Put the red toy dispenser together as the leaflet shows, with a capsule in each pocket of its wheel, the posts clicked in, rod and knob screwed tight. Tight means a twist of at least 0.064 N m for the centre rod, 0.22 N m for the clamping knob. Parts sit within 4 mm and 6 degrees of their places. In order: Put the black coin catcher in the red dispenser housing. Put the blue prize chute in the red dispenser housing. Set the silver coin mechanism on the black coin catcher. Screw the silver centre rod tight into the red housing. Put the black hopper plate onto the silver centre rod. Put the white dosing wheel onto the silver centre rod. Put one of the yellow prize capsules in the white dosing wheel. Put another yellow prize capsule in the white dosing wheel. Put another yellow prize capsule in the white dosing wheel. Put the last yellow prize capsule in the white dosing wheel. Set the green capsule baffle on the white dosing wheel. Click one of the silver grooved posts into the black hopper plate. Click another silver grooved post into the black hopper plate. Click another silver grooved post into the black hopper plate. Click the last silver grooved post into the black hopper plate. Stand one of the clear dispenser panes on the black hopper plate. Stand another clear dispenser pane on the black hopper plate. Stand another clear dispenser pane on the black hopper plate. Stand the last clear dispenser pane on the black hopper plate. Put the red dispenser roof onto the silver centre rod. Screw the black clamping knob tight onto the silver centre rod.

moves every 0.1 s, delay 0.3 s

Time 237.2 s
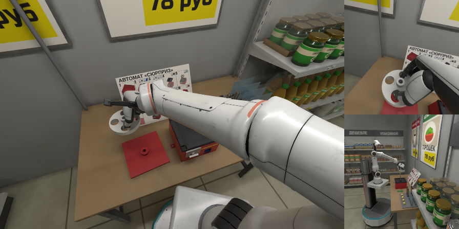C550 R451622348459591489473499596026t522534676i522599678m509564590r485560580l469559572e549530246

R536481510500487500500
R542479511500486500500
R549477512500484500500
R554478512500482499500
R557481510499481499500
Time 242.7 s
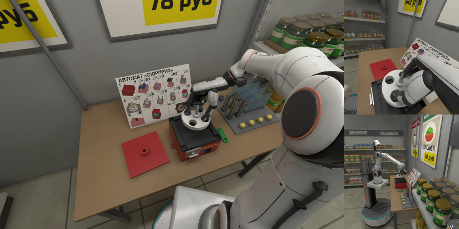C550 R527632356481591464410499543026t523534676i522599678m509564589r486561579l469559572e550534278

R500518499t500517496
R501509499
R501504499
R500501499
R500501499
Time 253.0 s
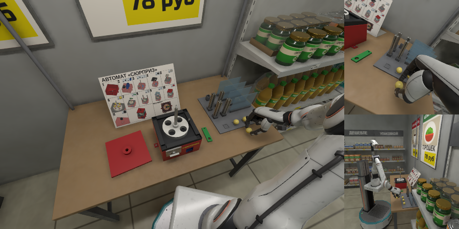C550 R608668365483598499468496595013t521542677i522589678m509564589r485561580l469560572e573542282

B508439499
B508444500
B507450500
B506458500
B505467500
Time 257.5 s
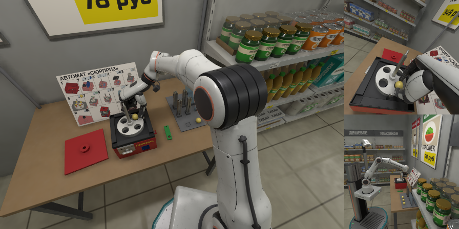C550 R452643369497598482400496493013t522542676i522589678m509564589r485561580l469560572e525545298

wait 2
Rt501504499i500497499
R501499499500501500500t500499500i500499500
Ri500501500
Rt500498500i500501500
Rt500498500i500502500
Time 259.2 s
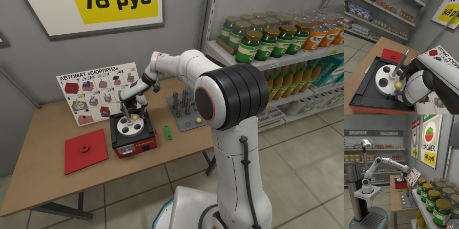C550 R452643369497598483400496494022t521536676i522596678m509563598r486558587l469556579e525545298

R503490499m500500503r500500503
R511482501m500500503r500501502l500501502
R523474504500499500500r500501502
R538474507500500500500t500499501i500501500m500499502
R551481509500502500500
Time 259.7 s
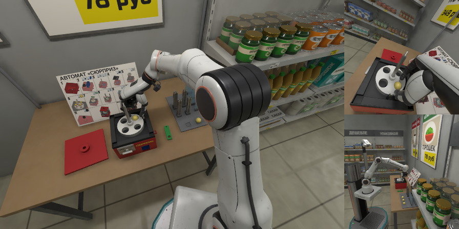C550 R454639369497598483400496494023t521536676i521597678m509563603r486556593l470555584e527544297

R560490511499506500500t500499500
R565498512499512500500
R566503512499518499500
R565507511499522499500
R564511510500523499500
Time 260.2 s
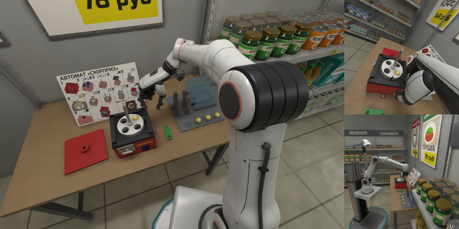C550 R482631375494598484400495504024t521535677i521598678m509562605r486557594l470556585e537540292

R564515510500524499500
R563520511500524499500
R561525510500524498500
R555532509500524498500
R549540507501524498500
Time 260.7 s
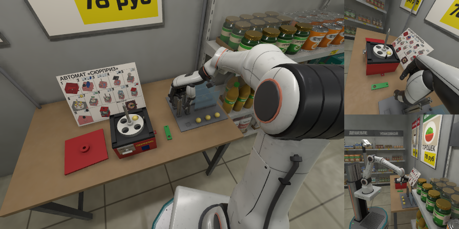C550 R516638382487598486411494546024t521535676i521598678m509562605r486557594l470556585e547536286

R538546505501522498500
R527548503501520498500
R515544501501515498500
R506535499501508498500
R502525499501503498500
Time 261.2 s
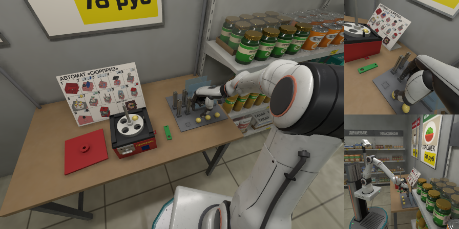C550 R539660387482598492438495578024t521535676i521598678m509562605r486557594l470556585e554538288

R500515499
R500506499
R500502499
R500500499501500500500
hold
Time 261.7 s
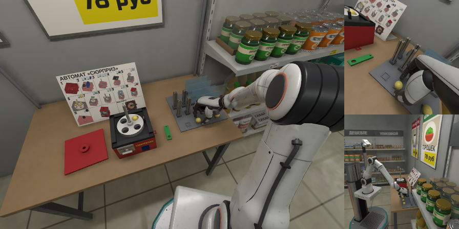C550 R540673387483598493444496583024t521535676i521598678m509562605r486557594l470556585e555541293

hold
R500499499500501500500
Rt500503500i500497500
R499499499t500505500i500495500
Ri500495500
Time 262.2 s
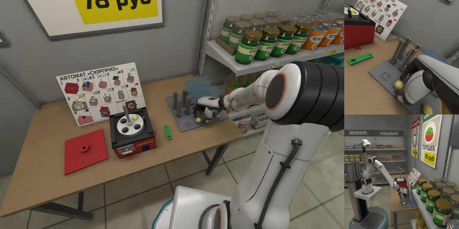C550 R540673387483598494445495583024t521535676i521598678m509562605r486557594l470556585e555541293

Rt500504500i500494500
Rt500503500i500494500
Rt500504500i500494500
Rt500501500i500498499
Rt500505499i501495498m500500498r500500498l500500498
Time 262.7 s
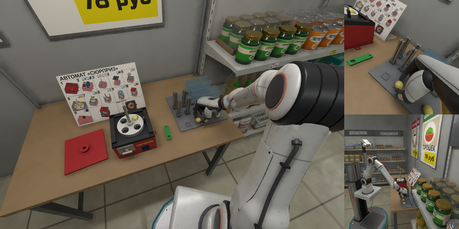C550 R540673387483598494445496583014t521541677i522590679m509562605r486557594l470556585e555540293

Rt500507498i501493498m500499495r500500496l501500496
Rr500500496l501501496
Rt501508498i501493498m500500495r500500496l501501496
Rm500500495r500500496l501501496
Rm500500496r500501496
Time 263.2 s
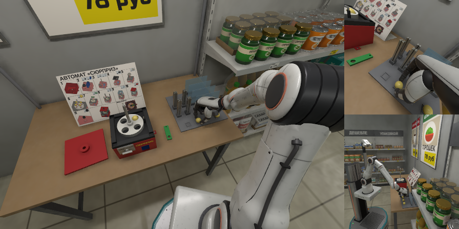C550 R540673387483598494445496583013t521541676i522589678m509562601r486557590l470556581e555540293

R500498499m500500496r500501496l500501497
R500495499m500500496r499501496l500501497
R500489499m500500496r499501496l500501497
R497476500m500500496l500501497
R493463501m500501497r500502498l500501498
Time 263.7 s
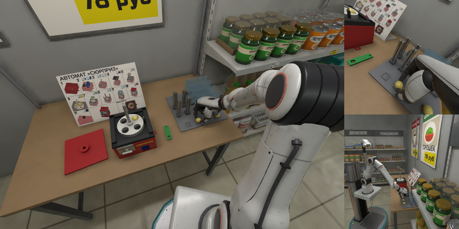C550 R540672387483598494445496583013t521541676i522589678m510562594r486558584l470558576e555540293

R485452503
R477447504500499500500m499502499r500502499
R468448505500497500500
R461453505500493500500
R454459504500486500500
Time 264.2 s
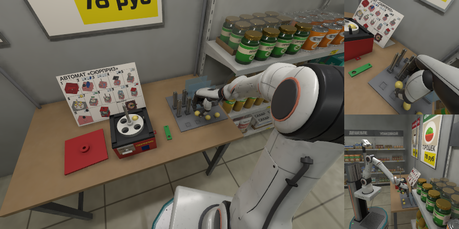C550 R534651388484599495445495583013t522542676i522589678m509563589r486560580l469559573e550535281

R449464502499479501500
R445470500499474501500
R444476498500472501500
R441481494499472502500
R439486490499471502500
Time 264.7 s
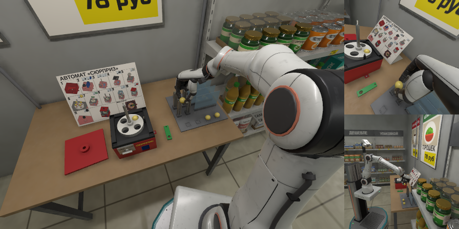C550 R508630390487599490422496563014t522542676i522589678m509564589r486560580l469559573e545535281

R438493487499471501500
R439499484499472501500
R440504480499472502500
R442509477499471502500
R444514474499471502500
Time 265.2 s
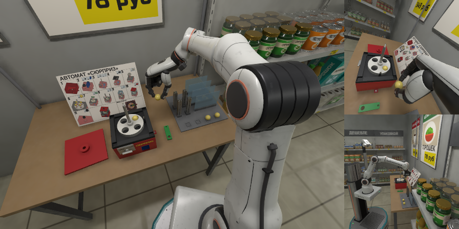C550 R475624384495599484401497514014t522542676i522589678m509564589r486560580l469559573e535542295

R447519472499472502500
R453523471499474502500
R459527472500476501500
R472525479500483501500
R485522487499490501500
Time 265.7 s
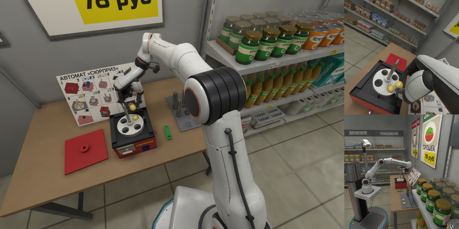C550 R446632370504599483408497461014t522542676i522589678m509564589r486560580l469559573e518554307

R496514495499496501500
R499508498
R501502499
hold
hold
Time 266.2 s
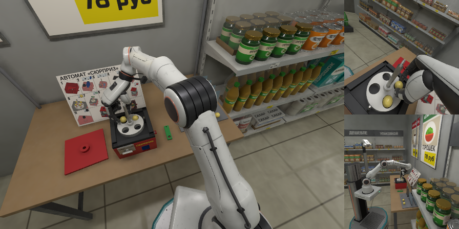C550 R437643364507598484417496445014t522542676i522589678m509564589r486560580l469559573e510560310

hold
Rt500504499i500496499
Rt499500500i500499500
Rt500499500i500501500
Rt500498500i500502500
Rt500498500i500502500
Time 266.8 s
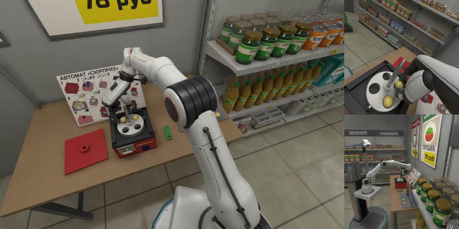C550 R438643364506598484417496445015t521541676i522589678m509564589r486560580l469559573e511560310

Rt500497500i500503500
Rt500495500i500503500
R501498500500501500500t501495500
R503493501500502500500t501496500
R509486504500506500500t500499500i500502500m500499502r500499502l500499502
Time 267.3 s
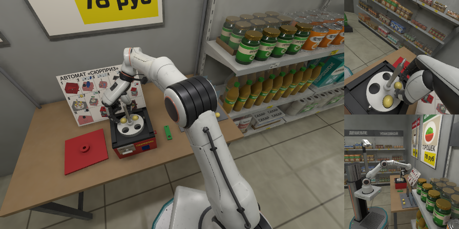C550 R438643364506598484417496445020t521538676i522593678m509564589r486560580l469559573e511560310

R520477511500513500500t500501500m500501505r500498506l500498505
R532472519500521501500i499503500m500499507r500499505l500498504
R544472525500528501500m500498511r500498509l501498507
R551475526501531500500l501499506
R554480525501532500500m500501505r500499506l501499506
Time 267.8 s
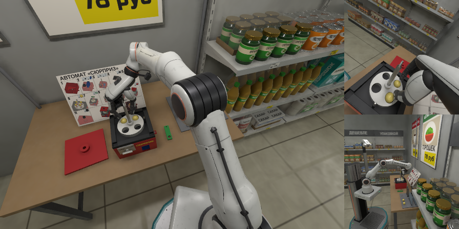C550 R445635369503598482407496463024t522535676i522597678m509564594r486559585l469557577e518554307

R556484523501532500500m500500503
R559488522501532500500m500500503
R560491519501532499500
R563496516501532499500
R562500513501531499500m500500501
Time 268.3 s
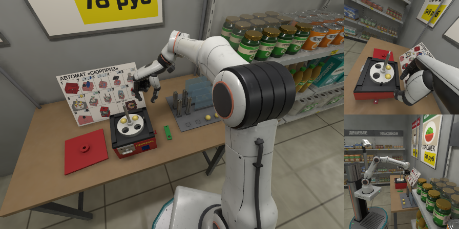C550 R474625384491598484403495523023t522536676i521598678m509562604r486557593l470555584e535540293

R562505511501532499500
R562509509501532499500
R562514506501532498500
R560518504501529498500
R559523501501524498500
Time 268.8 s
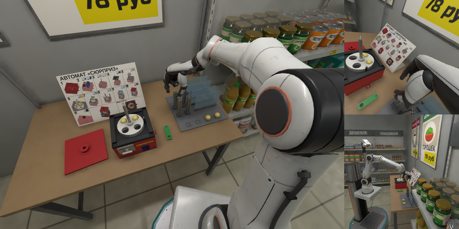C550 R508626392482598492434495575023t522536676i521598678m509562605r486557593l470555584e544533277

R556528500500517498500
R552533498500509498500
R548540497
R542546495
R535549495
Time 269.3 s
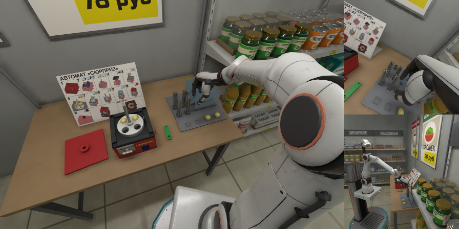C550 R539639394481598499468495595023t522536676i521598678m509562605r486557593l470555584e549533274

R525549495
R515544496
R506534498
R502524499
R500516499501501499500
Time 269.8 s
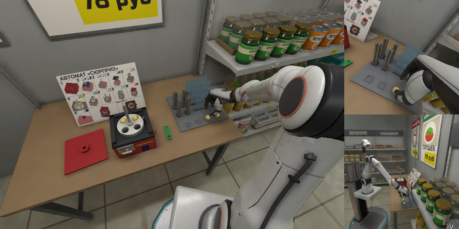C550 R555665392481598498468495595023t522536676i521598678m509562605r486557593l470555584e557538288

R499508499
hold
R500499499
hold
hold
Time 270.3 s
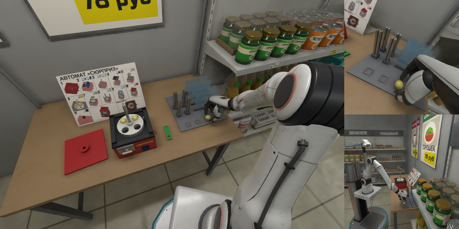C550 R555673392482598499469495595023t522536676i521598678m509562605r486557593l470555584e558540292

R500499500
R499498501500499499500t499502500i500496500
Rt499504500i500494500
R500499499i500494500
Rt500503501i500494500
Rt500503501i500494500
Rt500504500i500494500
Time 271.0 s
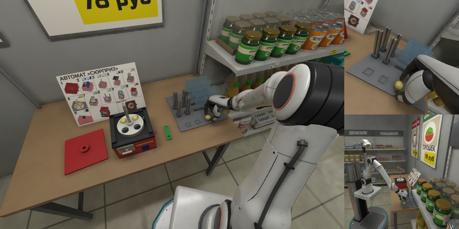C550 R555673392483599499468496595018t521538676i521594678m509562605r486557593l470555584e558540292

Rt500502499i500497499
Rt501506498i501494498m500500498r500500499l500500499
Rt501509497i502492497m500499495r500500496l501500496
Rt501509498i501493498l501501496
Ri501493498m500500495r500500496l501501496
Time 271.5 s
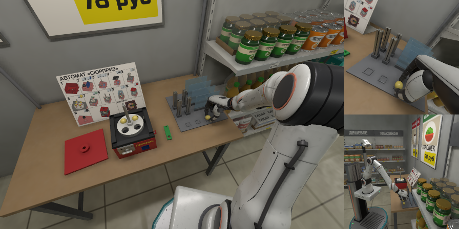C550 R555673392483599499468495595014t521540677i522589678m509562605r486557593l470555584e558540292

Rm500500495r500500496l501501496
Rr500500496
R500498499m500500496r499501496l500501497
R500495499m500500496r499501496l500501497
R499490498500501500500m500500496r500501496l500501497
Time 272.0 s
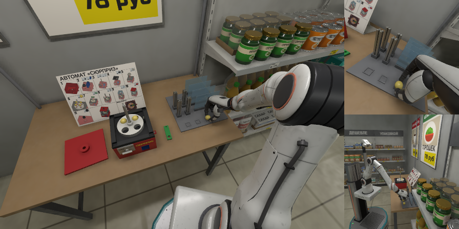C550 R555673392483599499468495595013t521541676i522588678m509561597r487557587l470557578e558540292

R495478494500505500500m500501496r500501497l500501497
R490467489500509500500
R482461483500512500500m500502498r499502498l500501499
R476462478500515500500
R475468478500515500500
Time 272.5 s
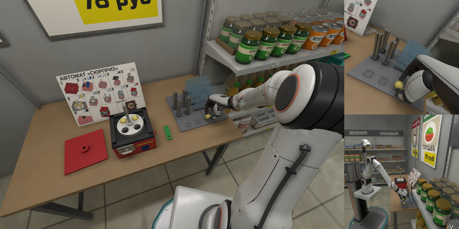C550 R554666390483599500473495596013t521541676i522588678m510562591r486558581l469558573e554536283

R478476481499512500500m500500499r500502499
R480482484499509500500
R482485486499508500500
R483487487499507500500
R484488488499507500500
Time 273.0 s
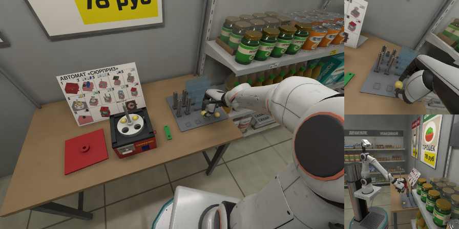C550 R542649381483598505498495600014t521541676i522588678m510564589r486560580l469559573e545530258

R485490489499507500500
R485490490499506500500
R484491490499506500500
R484491490500507500500
R483490490500507501500
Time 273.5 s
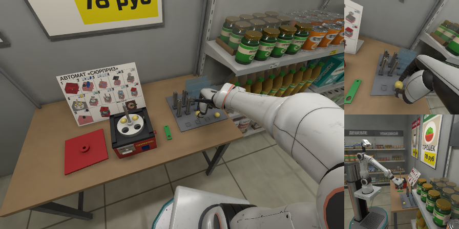C550 R533642375484598507512495599014t521541676i522588678m510564589r486561579l469559573e544530246

R481491489499507501500
R479491488499508500500
R474490486499510500500
R468489484499512500500
R462488483500514500500
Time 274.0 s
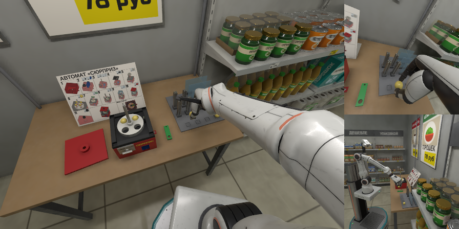C550 R522637368485598509527495596014t521541676i522588678m510564589r486561579l469559573e547531238

R457489482500515500500
R454491482498515500500
R450494483498517501500
R444496483498518501500
R439499483497519501500
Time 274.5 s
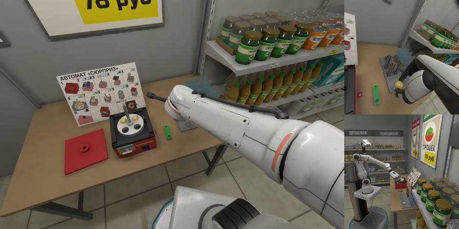C550 R504631360488598515550493587014t521541676i522588678m510564589r486561579l469559573e552531242

R438502485497520501500
R438507488497520500500
R439511491497519501500
R443515494498518501500
R446518497498518501500
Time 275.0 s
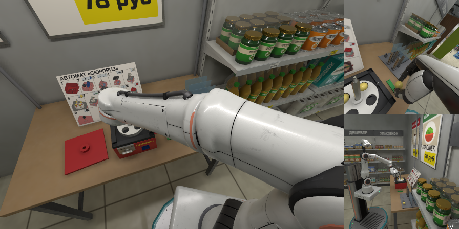C550 R472629352493598518578494562014t521541676i522588678m510564589r486561579l469559573e530532262

R457521499498514501500
R473522500498508502500
R487518500499504502500
R496512500
R500506499
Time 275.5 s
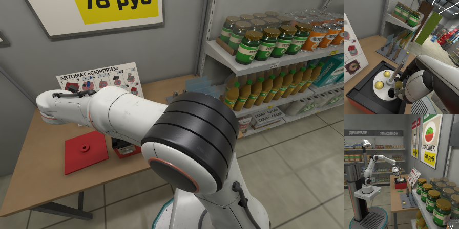C550 R444639349500598519594494533014t521541676i522588678m510564589r486561579l469559573e502544275

R502502499
hold
hold
hold
hold
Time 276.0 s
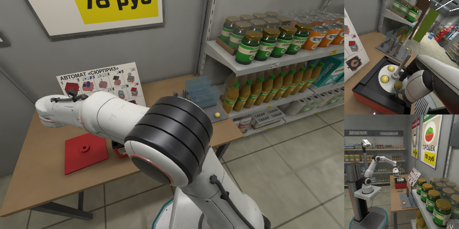C550 R443643349499598518594495532014t521541676i522588678m510564589r486561579l469559573e500546276

hold
R501500501
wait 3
Rt501504499i500496499
R501499499500501500500t500501500i500499500
Rt500499500i500501500
Rt500498500i500502500
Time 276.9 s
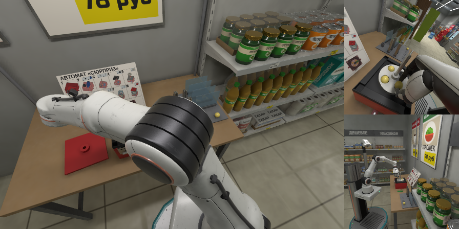C550 R443643350498598518594496533014t521541676i522589678m510564589r486561579l469559573e500546277

Rt500498500i500502500
Rt500497500i500503500
Rt500497500i500505500m500499506r500498505l501498503
R501498500t500498500l501496505
R502494500m499499507r500496506l501498507
